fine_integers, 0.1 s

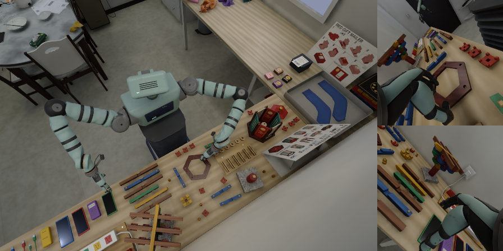R 315 -460 954, 0 0 -100, 100 0 0, 81, tips 13 -10 103, 18 89 104, 3 90 105. L 455 133 853, -1 1 -100, -14 99 1, 27, tips 13 -12 90, 13 -66 91, 5 -36 63. Base. Camera 737 -109 2052, -40 19 -90, 50 86 -4
31517,-46005,95408,-22179,-22198,36,8060,1262,-1034,10330,1783,8898,10428,340,8962,10528,45518,13313,85277,2159,-31283,-88,2660,1323,-1203,9037,1310,-6635,9128,481,-3612,6295,0,0,0

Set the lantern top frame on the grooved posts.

31492,-45984,95408,-22174,-22196,22,8060,1258,-1031,10331,1785,8896,10429,337,8960,10529,45659,11947,84432,1677,-31327,-66,2659,1315,-1200,9028,1297,-6617,9122,480,-3610,6284,-5,-17,-2
